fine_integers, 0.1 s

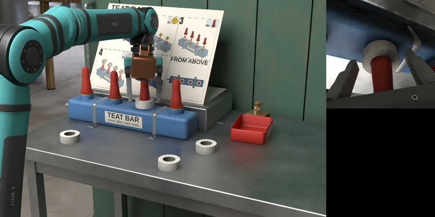R 710 37 99, -19 -16 -97, 64 -77 0, 74. Camera -518 -839 583, 79 52 -32, 55 -84 -1
71044,3712,9916,28570,10338,-3531,7360

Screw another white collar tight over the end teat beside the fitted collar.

71063,3688,13546,27115,13213,-3370,7360
